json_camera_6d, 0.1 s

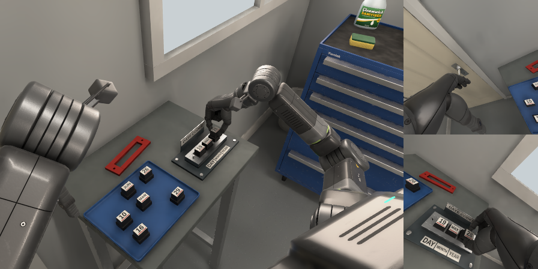R 41 -15 893, -12 78 61, -81 -44 40, 7, tips 15 31 124, 16 61 126, 7 44 65, -10 42 58, -22 41 52. L -246 95 454, -6 73 68, 92 30 -24, 96, tips 15 12 123, 21 -106 124, 4 -106 125, -13 -107 122, -28 -104 102. Camera 662, 6 -73 -68
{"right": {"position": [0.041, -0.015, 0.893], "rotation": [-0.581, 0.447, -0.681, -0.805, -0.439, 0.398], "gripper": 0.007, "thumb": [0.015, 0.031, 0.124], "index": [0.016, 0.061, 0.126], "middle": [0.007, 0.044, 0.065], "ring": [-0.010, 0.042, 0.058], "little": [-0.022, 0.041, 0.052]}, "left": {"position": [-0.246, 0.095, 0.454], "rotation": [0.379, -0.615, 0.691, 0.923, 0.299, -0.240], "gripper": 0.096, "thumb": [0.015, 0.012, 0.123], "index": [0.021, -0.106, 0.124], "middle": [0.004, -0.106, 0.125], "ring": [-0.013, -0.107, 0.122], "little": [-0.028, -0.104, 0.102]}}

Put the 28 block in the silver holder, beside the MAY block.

{"right": {"position": [0.041, -0.014, 0.895], "rotation": [-0.588, 0.449, -0.672, -0.800, -0.444, 0.403], "gripper": 0.000, "thumb": [0.015, 0.039, 0.122], "index": [0.017, 0.053, 0.124], "middle": [0.007, 0.044, 0.065], "ring": [-0.011, 0.042, 0.058], "little": [-0.021, 0.041, 0.052]}, "left": {"position": [-0.246, 0.095, 0.454], "rotation": [0.379, -0.614, 0.692, 0.923, 0.300, -0.240], "gripper": 0.096, "thumb": [0.015, 0.012, 0.123], "index": [0.021, -0.106, 0.124], "middle": [0.004, -0.106, 0.125], "ring": [-0.013, -0.107, 0.122], "little": [-0.028, -0.104, 0.102]}}
